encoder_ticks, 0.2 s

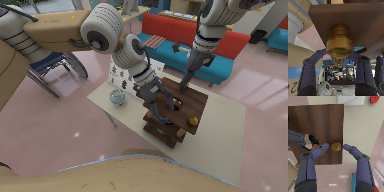R joints 143 7 -131 102 -47 44 -143, 379 -140 340, 0 0 -100, 83 -56 0, 38, tips 0 -27 146, 0 27 146. L joints 99 11 -86 105 -54 22 -13, 261 -71 308, -31 -56 -77, 88 -48 0, 32, tips 0 23 146, 0 -26 146. Torso joints 496. Base. Head 4 54. Camera 95 5 635, 58 4 -81, 7 -100 0
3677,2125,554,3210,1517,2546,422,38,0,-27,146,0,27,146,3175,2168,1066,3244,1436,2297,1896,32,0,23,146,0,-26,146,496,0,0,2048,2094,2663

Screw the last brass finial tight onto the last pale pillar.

3677,2124,553,3206,1516,2548,420,38,0,-27,146,0,28,146,3175,2169,1066,3245,1436,2296,1897,17,0,0,136,0,7,133,496,0,0,2048,2094,2662
